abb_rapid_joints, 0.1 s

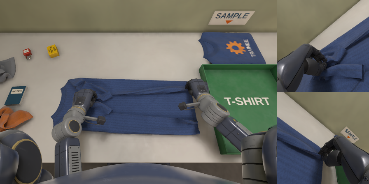R joints 107 48 -134 113 -19 -34 64, 433 -256 29, 38 -1 -93, 93 0 38, 0, tips 11 52 120, 22 55 125, 3 58 127, -12 50 122, -27 52 109. L joints 20 -35 -5 122 25 -32 -33, 376 217 35, 37 0 -93, -93 0 -37, 0, tips 16 -46 122, 21 -58 126, 4 -54 124, -12 -52 122, -28 -53 110. Torso joints 595. Base. Head 0 62. Camera 95 -1 637, 47 0 -88, 0 -100 0
T_ROB_R: MoveAbsJ [106.6,48.3,-133.8,113.2,-18.7,-34.1,63.5], vmax, fine, tool0;
T_ROB_R: g_MoveTo 0.0;
T_ROB_R: Set_thumb [11.3,51.9,119.5];
T_ROB_R: Set_index [22.3,55.0,125.2];
T_ROB_R: Set_middle [2.7,58.2,126.7];
T_ROB_R: Set_ring [-12.1,50.3,121.7];
T_ROB_R: Set_little [-27.4,51.8,109.2];
T_ROB_L: MoveAbsJ [20.5,-34.5,-4.5,121.7,24.8,-32.4,-32.6], vmax, fine, tool0;
T_ROB_L: g_MoveTo 0.0;
T_ROB_L: Set_thumb [16.0,-45.7,121.7];
T_ROB_L: Set_index [21.0,-58.2,125.5];
T_ROB_L: Set_middle [4.0,-54.3,124.1];
T_ROB_L: Set_ring [-12.4,-51.6,121.5];
T_ROB_L: Set_little [-28.0,-53.2,109.6];
Set_torso [595.0];
Set_base [0.0,0.0,0.0];
Set_head [0.0,62.0];

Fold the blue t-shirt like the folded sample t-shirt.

T_ROB_R: MoveAbsJ [105.3,49.3,-134.0,113.2,-20.0,-34.7,66.1], vmax, fine, tool0;
T_ROB_R: Set_thumb [15.8,51.9,119.0];
T_ROB_R: Set_index [20.3,49.5,122.7];
T_ROB_R: Set_middle [4.2,52.7,123.7];
T_ROB_R: Set_ring [-12.6,53.2,121.7];
T_ROB_R: Set_little [-27.9,55.3,109.2];
T_ROB_L: MoveAbsJ [20.6,-34.8,-4.7,121.8,24.9,-32.0,-32.4], vmax, fine, tool0;
T_ROB_L: Set_thumb [16.5,-50.7,118.7];
T_ROB_L: Set_index [20.5,-50.2,122.5];
T_ROB_L: Set_middle [4.0,-53.3,123.6];
T_ROB_L: Set_ring [-12.4,-54.7,121.5];
T_ROB_L: Set_little [-28.0,-56.2,109.6];
Set_torso [596.0];
Set_base [-0.2,0.0,0.0];
